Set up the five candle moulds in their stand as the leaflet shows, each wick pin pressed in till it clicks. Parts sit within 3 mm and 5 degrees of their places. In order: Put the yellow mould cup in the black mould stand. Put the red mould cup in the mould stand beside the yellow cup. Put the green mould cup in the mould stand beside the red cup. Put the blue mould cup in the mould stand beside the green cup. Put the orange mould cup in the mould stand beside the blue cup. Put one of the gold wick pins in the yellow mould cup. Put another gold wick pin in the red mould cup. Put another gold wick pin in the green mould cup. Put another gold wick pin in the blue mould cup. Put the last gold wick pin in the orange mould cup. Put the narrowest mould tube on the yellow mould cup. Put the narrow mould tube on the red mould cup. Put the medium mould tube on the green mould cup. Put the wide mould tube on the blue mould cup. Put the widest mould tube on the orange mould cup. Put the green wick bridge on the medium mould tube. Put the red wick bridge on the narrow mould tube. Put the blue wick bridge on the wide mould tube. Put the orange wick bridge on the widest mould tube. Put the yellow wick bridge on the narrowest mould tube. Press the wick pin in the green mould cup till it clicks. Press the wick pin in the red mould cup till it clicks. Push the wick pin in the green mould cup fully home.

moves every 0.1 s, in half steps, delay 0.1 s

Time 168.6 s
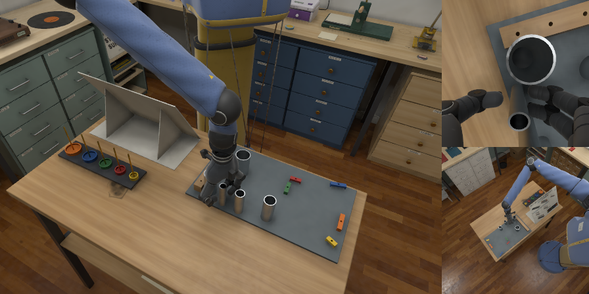C544 R508701405501600500573500568035t500470659i515528660m485528660e425551437

Ri500495500m500495500
hold
Rt500503500i500495500m500495500
Ri500495500m500495500
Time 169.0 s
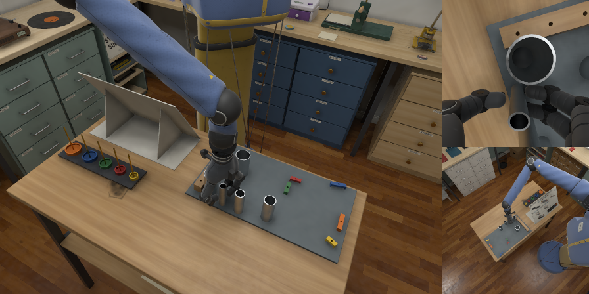C544 R508701405501600500573500568026t500475658i515523660m485524660e425551437

Rt500502500m500495500
Rt500503500i500495500m500495500
Rt500504500i500495500m500495500
Rt500504500m500495500
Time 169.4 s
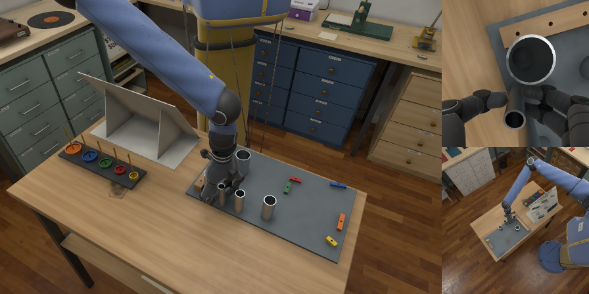C544 R508701405501600500573500568018t500478659i515518660m485518660e425551437

Rt500499500i500495500m500501500
Ri500495500m500501499
Ri500499500
Rt500507497i500498498m500494498
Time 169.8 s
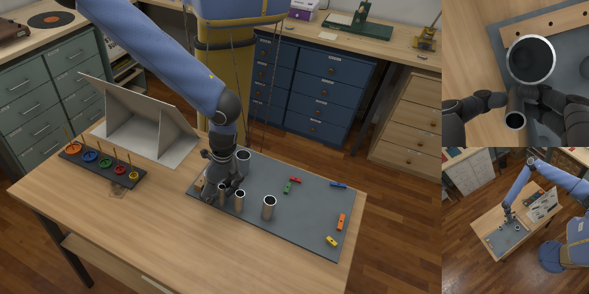C544 R508701405501600500573500568016t500477659i515513660m485518660e425550437

Rt500510496i500496497m500491497
R500494502t500508497i500496498m500493498
R500478502t500507497i500495498m500492497
R502460502t500508496i500494497m500490495
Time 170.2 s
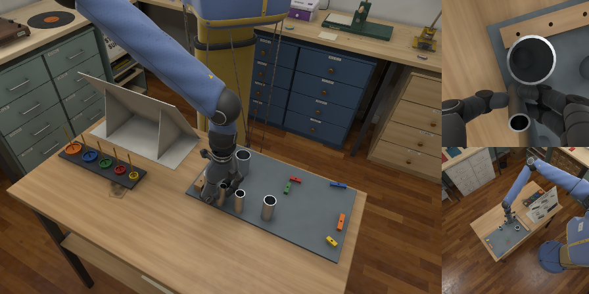C544 R508701405501600500573500568012t500480658i515513659m485517660e425550437

R499438504t500509495
R495422507t500511495i500492496m500488494e483456508
R485412508500496502500m500487494e476446511
R472408512502494502500t500513494i500490495m500486493e465448517
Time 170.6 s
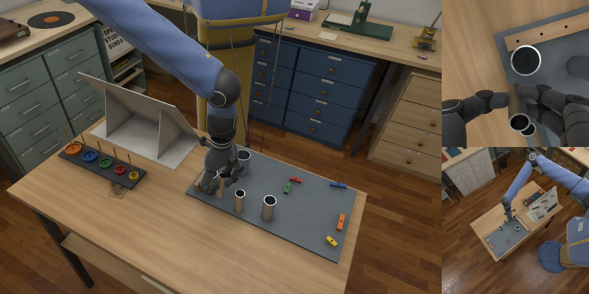C544 R507686405501600499573500569012t500481658i515512659m485517661e421543438

R457416518502492500500t500514493i500490495m500485492e446454527
R438426522502490500500
R423446528502488500500t500514492i500491495m500484491
R415464533500488502500e414504549
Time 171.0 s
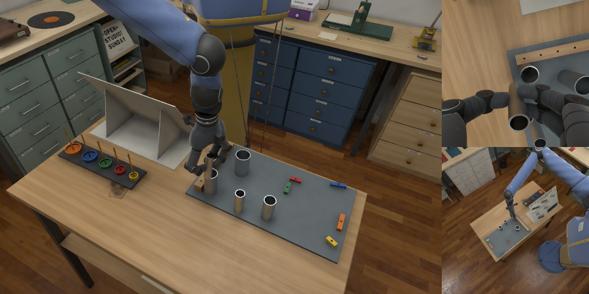C544 R495669409501600500568500573011t500481658i515511659m485517661e409532444

R411478532500488502500e410522554
R409488532502486500500e415518557
R407494533502486500500e417510561
R410496534500488502500e425508560
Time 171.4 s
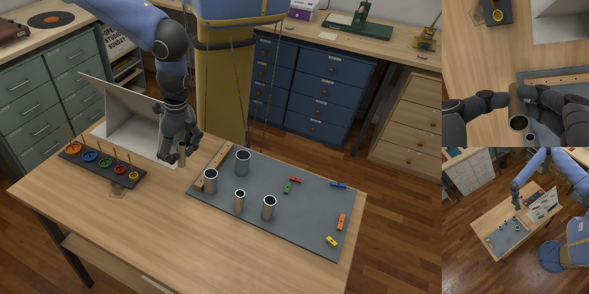C544 R475666416501600500560500580011t500481658i515511659m485517661e388533457

R408498534500488502500e429510563
R409498532502488502500t500512493i500493496m500485491e428512567
R407498533502488500500t500514493i500492496m500484491e432514571
R408498534500488500500
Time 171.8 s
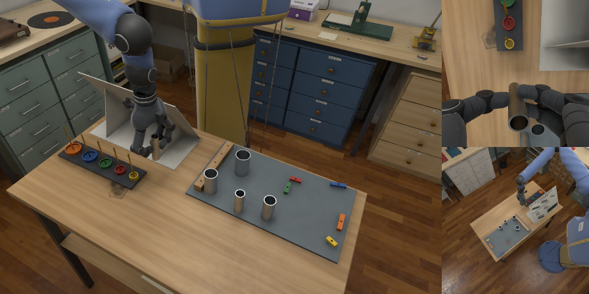C544 R454666423500600500552500585011t500481658i515511659m485517661e371535472

R413496530500490502500
R421498529500494502500t500514492m500483490
R440500522500496502500
R460504515
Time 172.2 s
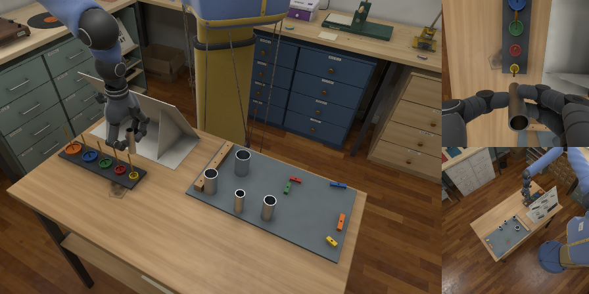C544 R435666429501600500546500589011t500481658i515511659m485517661e357539489

R483502508
hold
R502496502
hold
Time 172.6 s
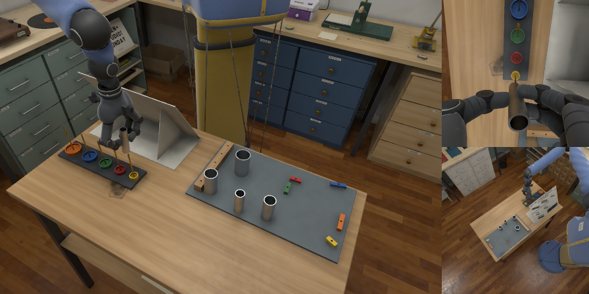C544 R431667430500600500546500589011t500481658i515511659m485517661e354540494

hold
hold
R502502502503498496500
R502508502503498494500
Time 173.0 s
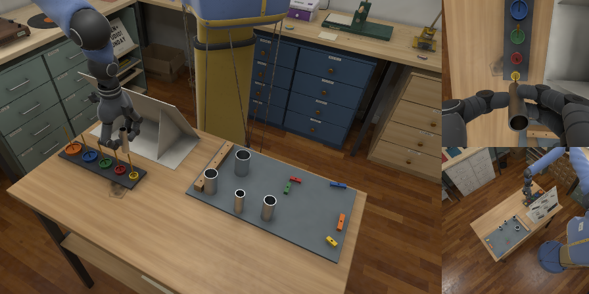C544 R431667430500600500546500589011t500481658i515511659m485517661e354540494

R502508500503500494500
R502508500503500492500
R502514502503500492500e497518506
R501524504503502494500
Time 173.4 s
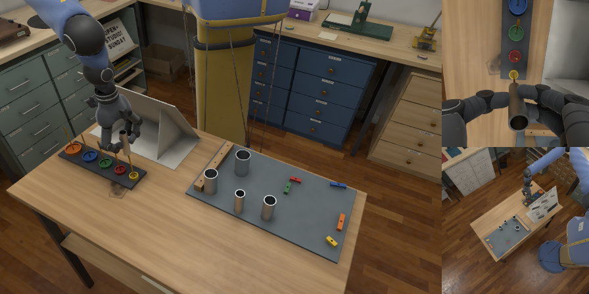C544 R431670430506600503545495589011t500481658i515511659m485517661e353542495

R502542502
R502556502i500493497m500482489
R502566502
R502570502
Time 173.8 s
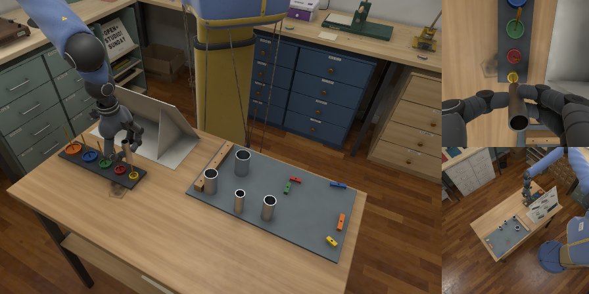C544 R431681430507600505545493589010t500481658i515511659m485517661e354545493

R500558502
R499542504
R501520506e502516498
R501502504e497510504
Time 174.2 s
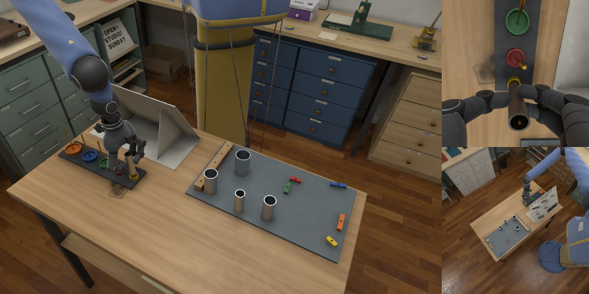C544 R431693430507600505545492589010t500481658i515511659m485517661e357549488

Re497504504
hold
hold
R504500501501500506500
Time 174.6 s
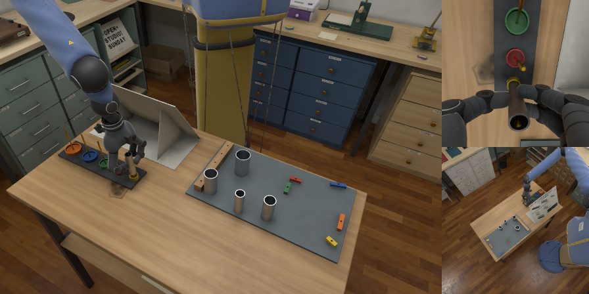C544 R431693430508600504545493589010t500481658i515511659m485517661e357550489

R504504501505500511500
R504506501507500511500
R504506503505498511500t500513493m500482488
R504504503
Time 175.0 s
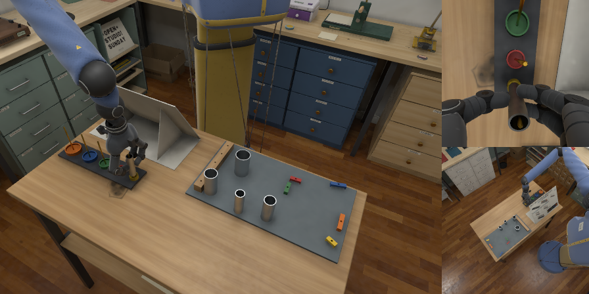C544 R431695430501600507546493589010t500481658i515511659m485517661e361550484

R502502502
R502502502
R504500501498500498500
R506498501499500496500
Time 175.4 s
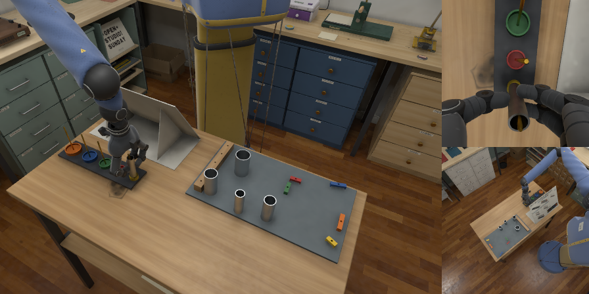C544 R432696429499600508545493589010t500481658i515511659m485517661e363550481

R504498501497500494500
R502500502497502494500
R497502506497502494500
R497504506495500493500
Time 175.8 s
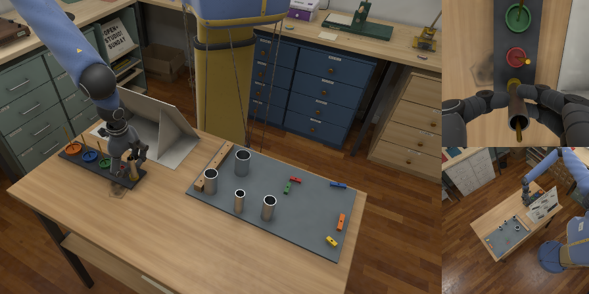C544 R432697429504600506546493589010t500481658i515511659m485517661e361551483

R497504504i500494498m500481487
R497500504498500498500
hold
hold
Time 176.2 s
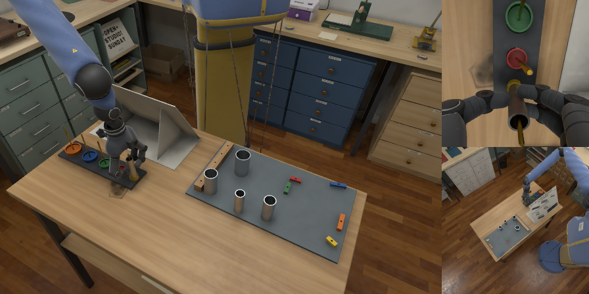C544 R431698430507600504545493589010t500481659i515511660m485517661e358551487

hold
Rt500510495i500496498m500486491
Rt500503498i500498499m500495497
Rt500499500i500501500m500501500
Rt500498500i500502500m500502500
Rt500497500i500503500m500504500
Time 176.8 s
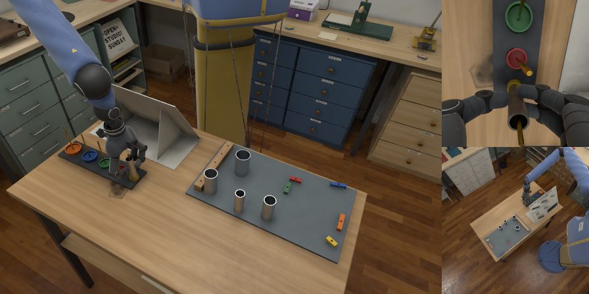C544 R431698430507600504545493589013t500480659i515512660m485518661e358551487

Rt500496500i500504500m500504500
Rt500489500i500514499m500512499
Rt500489500i500519500m500512499
Rt500492500i500515500m500509499
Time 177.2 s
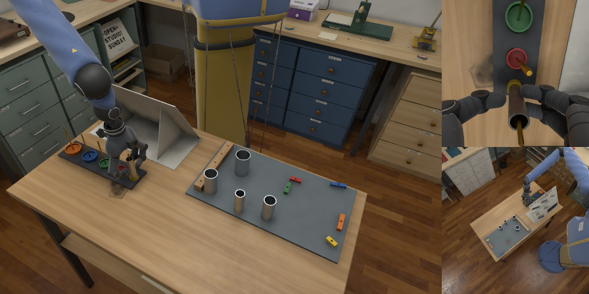C544 R431698430507600504545493589028t500472659i515520659m485526661e358551487

Ri500508501
Rm500501500
hold
R502494502
R502480502
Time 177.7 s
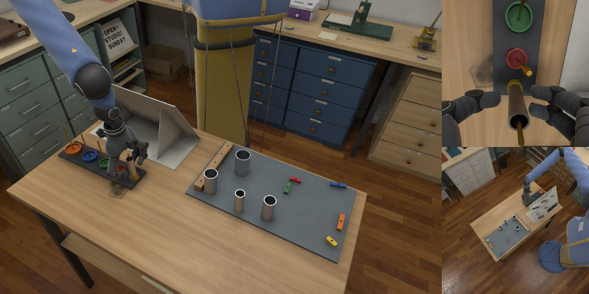C544 R431698430507600504545493589042t500467659i515531660m485532660e358551487

R502464502
R501454504
R506450503
R519450497
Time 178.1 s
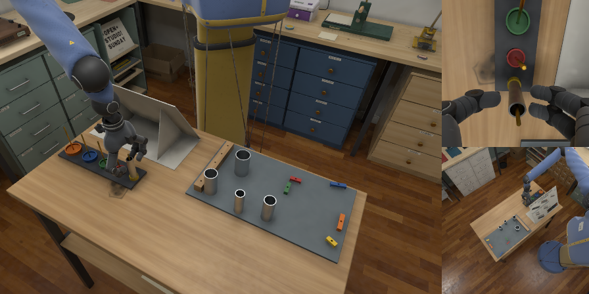C544 R431692430507600504545494589042t500467659i515531660m485532660e356550490

R538452489
R566466479e535488448
R587484472500500502500e555490427
R597494469e564496420
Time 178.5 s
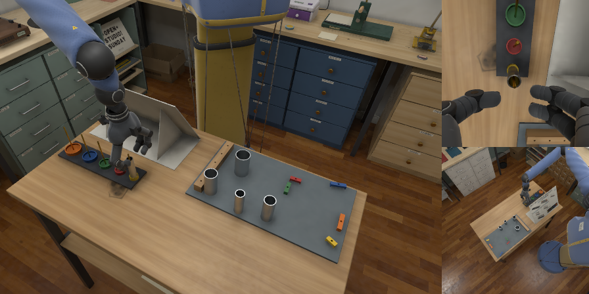C544 R439683427507600504545494589042t500467659i515531660m485532660e359547485

R597494469500500502500e567498425
R595492471498498502500
R593492473498498502500
R593492473498500502500
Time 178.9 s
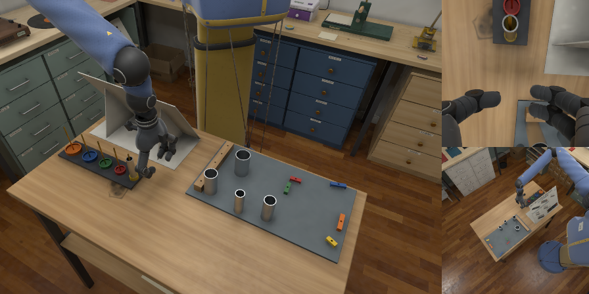C544 R461682419505600503545495589042t500467659i515531660m485532660e375546468

R595492471498500502500e578498436
R595492469497500504500
R595492469
R597494471498500502500
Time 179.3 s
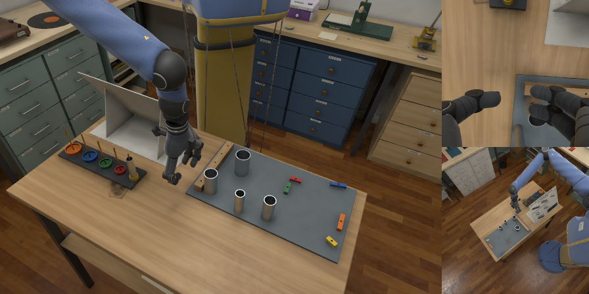C544 R481681412503600502545497589042t500467659i515531660m485532660e393546453

R595492471498500502500e586502449
R593492471498500502500e587500454
R595492471498500502500e589502456
R591492472498500502500
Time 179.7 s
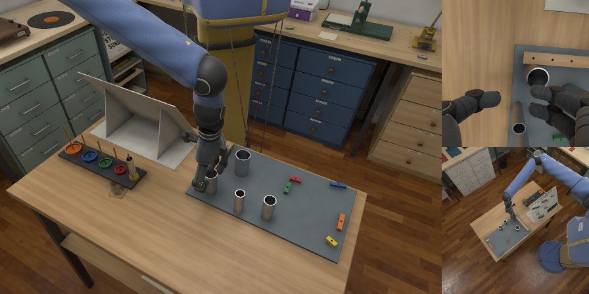C544 R502680405501600501545498589042t500467659i515531660m485532660e412546442

R582494475
R559504482
R536512491
R514508498
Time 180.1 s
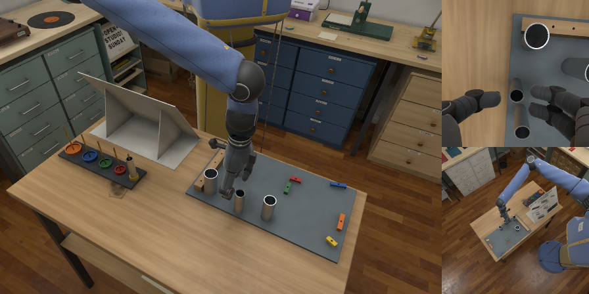C544 R520681399500600501545499589042t500467659i515531660m485532660e429547435

R504500501
hold
hold
R502514502
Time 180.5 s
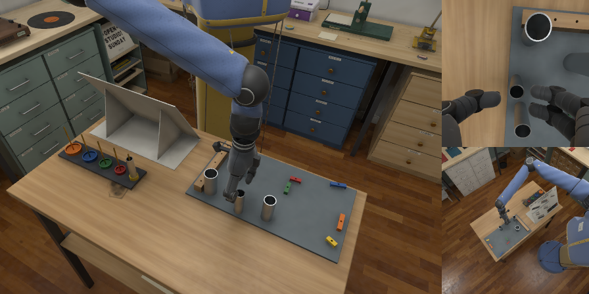C544 R521682398500600501545499589042t500467659i515531660m485532660e431548435

R502534502
R502550502
R502556502e517536496
R502552502e514530498
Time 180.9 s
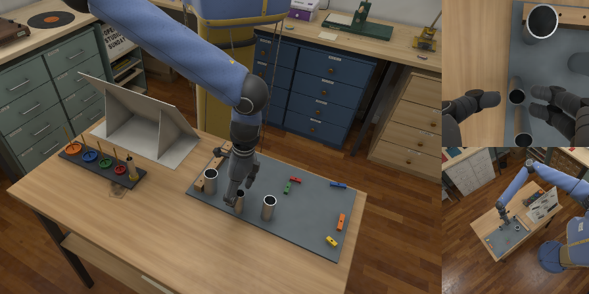C544 R522689398500600501545499589042t500467659i515531660m485532660e432553434

R501544504
R502532502
R499522504
R499508504
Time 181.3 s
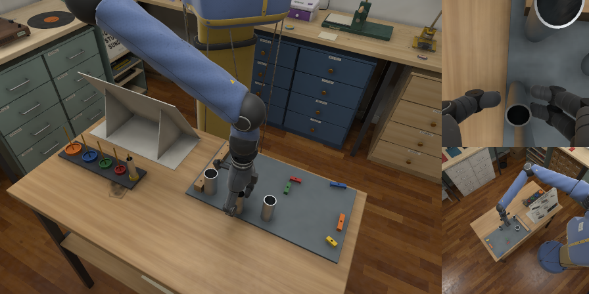C544 R522700398500600501545499589042t500467659i515531660m485532660e435558434

hold
R502496502
hold
Rt500506500i500496500m500496500
Ri500495500m500495500
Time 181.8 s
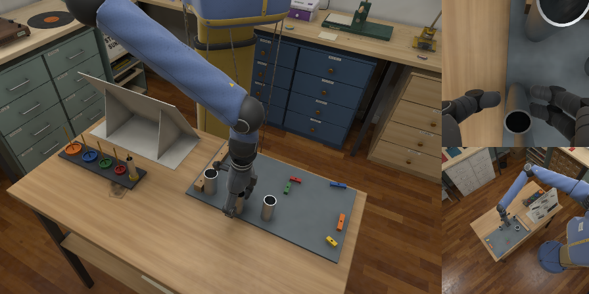C544 R521701398501600500545499589042t500467659i515531660m485532660e435559434

Rt500506500i500495500m500495500
Ri500495500m500495500
Rt500502500i500495500m500495500
Rt500502500i500495500m500495500
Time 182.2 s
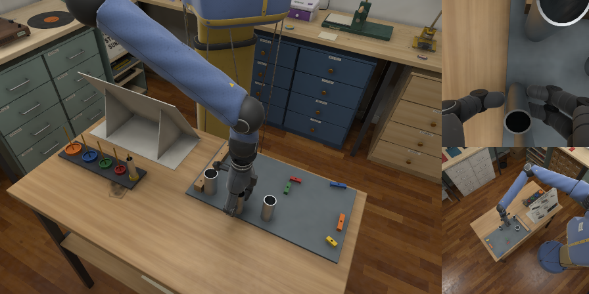C544 R522701398501600500545499589031t500473659i515526660m485526660e435559434

Rt500503500i500495500m500495500
Rt500503500i500495500m500495500
Rt500499500i500495500m500501500
Ri500495500m500501500
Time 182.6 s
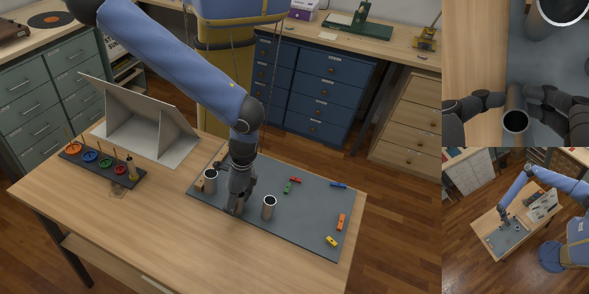C544 R522701398501600500545499589023t500475659i515520660m485522660e435559434

Ri500495500
Rt500504498i500499499m500497499
Rt500509496i500496497m500493497
Ri500497497
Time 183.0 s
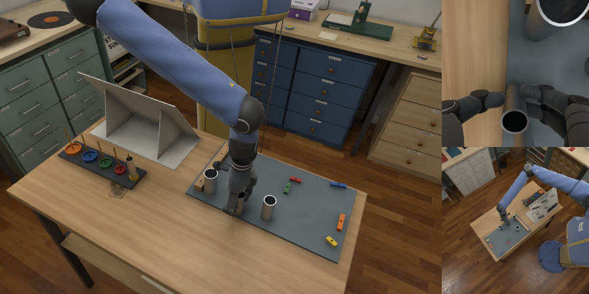C544 R521701398501600500545499589023t500474659i515516660m485522660e435559434

R502494502t500508497i500495497m500493497
R502478502t500509497i500494497m500492497
R500456502t500509496i500493496m500491496
R495434505t500510496i500492496m500489496
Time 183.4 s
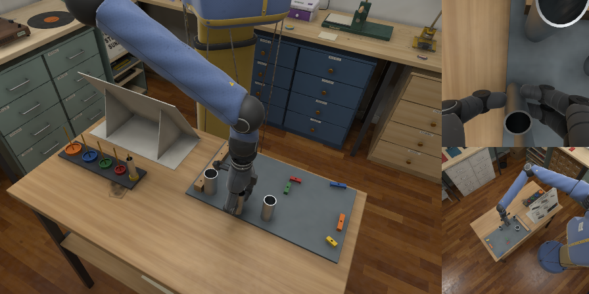C544 R522700398501600500545499589020t500477658i515516660m485522660e434558434

R486420510e475452505
R470412514t500511495i500491496m500488495e460448509
R453412520t500512494i500490495m500487494
R436426527t500514493i500489494m500486493
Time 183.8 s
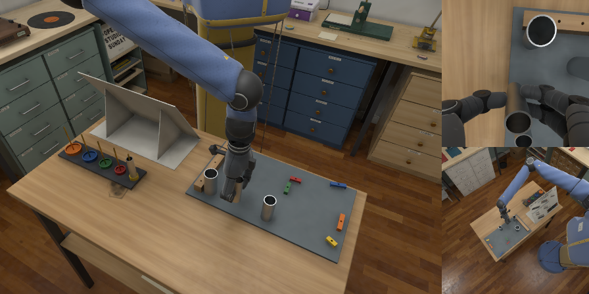C544 R518683399501600500545500589020t500477658i515516660m485522661e427548436

R423442534i500488494
R414460537
R410472536e422484542
R406480537
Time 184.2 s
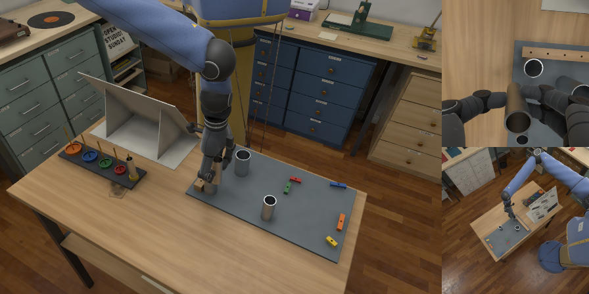C544 R501671406501600500545500589019t500477658i515516660m485522660e408541444

R408484538
R406488539t500513494i500491495
R404486539i500490495
R404488539t500510495i500493496m500488494e422496564
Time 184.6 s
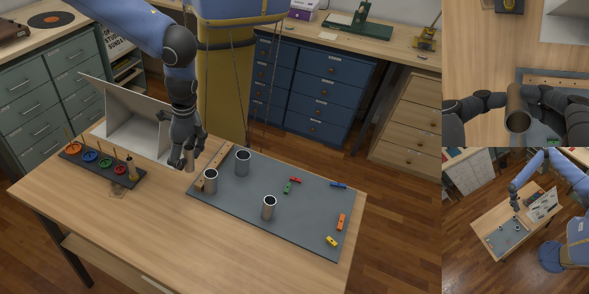C544 R480667413501600500545500589019t500477658i515515660m485522660e388540456

R406488539t500510496m500489495
R408484538500500502500m500488494
R406486539
R406486537
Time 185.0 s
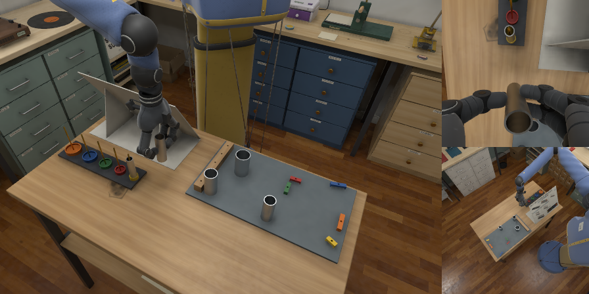C544 R458665422501600500545500589019t500477658i515515660m485522661e370540472

R406486537
R408486538
R406488539
R410494536t500511495i500492496m500487494
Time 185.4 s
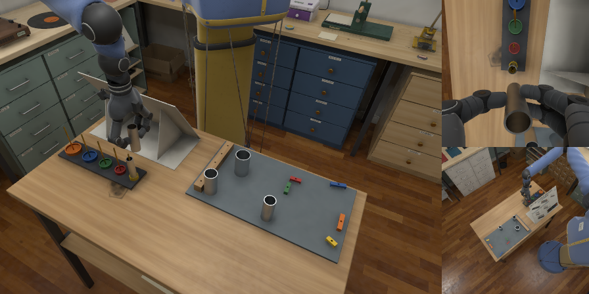C544 R436662430501600500545500589019t500477658i515515660m485522661e355543492

R419502533m500488494
R446516523t500510496i500493496
R472526514
R491518507
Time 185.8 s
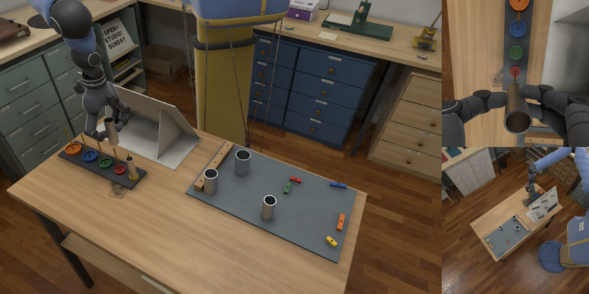C544 R419664436501600500545500589019t500477658i515515660m485522661e345546508

R500502502
hold
hold
hold
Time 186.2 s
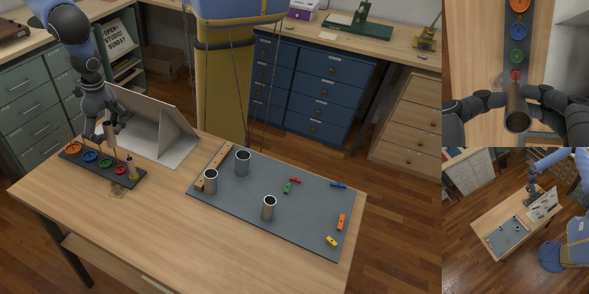C544 R418666437500600500545500589019t500477659i515515660m485522661e345547509

hold
R502506502504500499500
R502514502506500497500
R502520500506500499500
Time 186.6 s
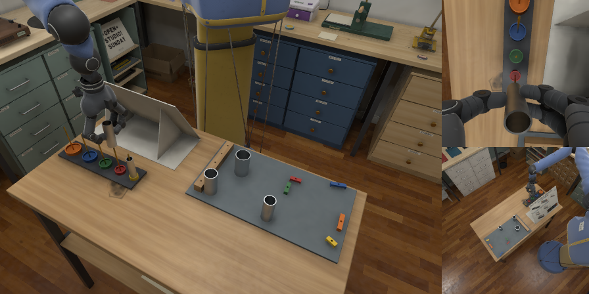C544 R417667437501600501545499589019t500477659i515515660m485522661e345547508

R502528502504500499500e506498485
R502542502e506500485
R500556502m500487493e507504481
R499568504t500512495i500491496m500486493
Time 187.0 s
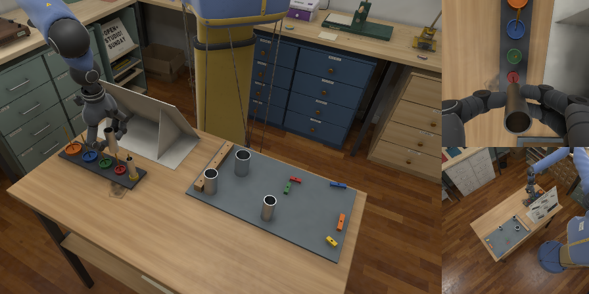C544 R418675437502600505545495589019t500477659i515515660m485522661e347547504

R499570504t500513494i500490495m500485492
R501560504t500514493
R502542502i500490494m500484491e507520491
R502520502
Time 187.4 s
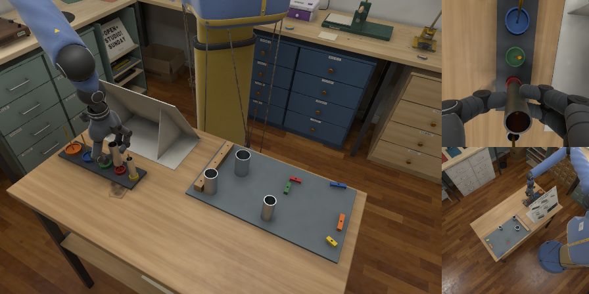C544 R418690437502600505545494589019t500477659i515515660m485522661e350549499

R501504504
Rt500512494i500491495m500485492
Rt500509496i500493496m500488493
hold
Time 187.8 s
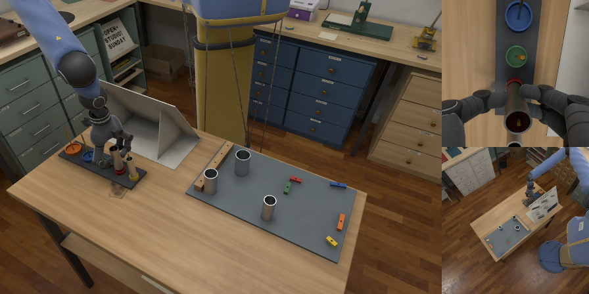C544 R417693437502600505545495589019t500477658i515515660m485522660e351551499

R504500503503500506500
R504506503507500511500
R506508501507500511500t500510496m500487493
R504506503505500511500m500488493
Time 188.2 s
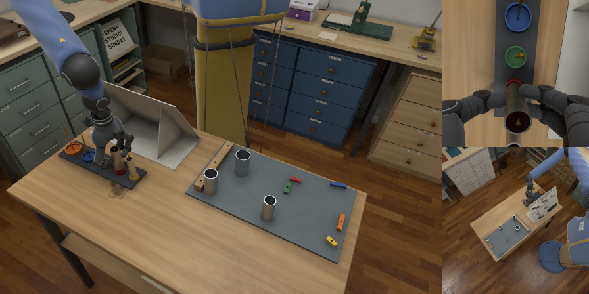C544 R418694437498600507545495589019t500477659i515515660m485522660e353551495

R504504503
R501502504
R502500502
R504498501498500498500
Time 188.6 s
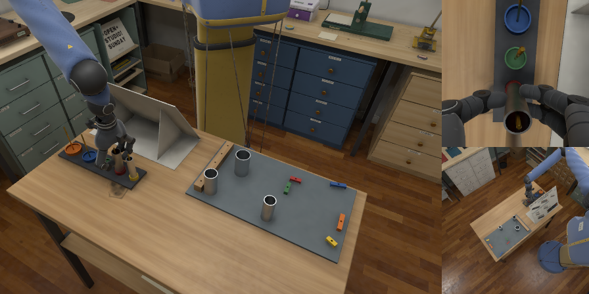C544 R418696437494599509546495589019t500477659i515515660m485522660e356551490

R506498499497500495500
R506500501497500495500
R502500502497500494500
R497502506497500494500
